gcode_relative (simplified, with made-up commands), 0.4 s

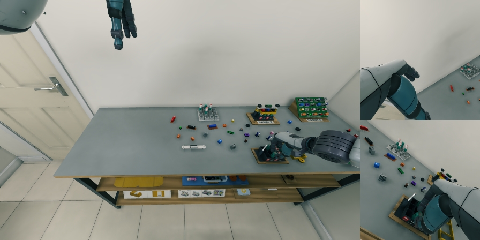R 532 -492 73, 0 -6 -100, 100 0 0, 6, tips 22 39 153, 24 76 155, 9 56 79. L 655 159 553, 0 0 -100, -100 0 0, 119, tips 21 14 152, 30 -130 154, 6 -130 154. Base. Camera 188 -2 646, 72 -1 -70, -2 -100 0

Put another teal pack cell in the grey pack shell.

T1 G91 G1 X0.7 Y-0.1 Z-0.7 A0.0 B0.0 C0.0 S11.1
T1 M100 (thumb) -0.1 -3.9 0.2
T1 M100 (index) -1.0 3.9 0.3
